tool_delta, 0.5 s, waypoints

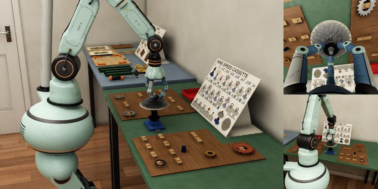R 55 563 1574, -1 100 1, 42 0 91, 38, tips 0 -27 147, 25 14 147, -23 13 147. Base. Camera 718, 0 33 94, 100 1 0

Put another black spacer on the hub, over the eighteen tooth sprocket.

R500500502500500500498i500500500m500501500 B500500500
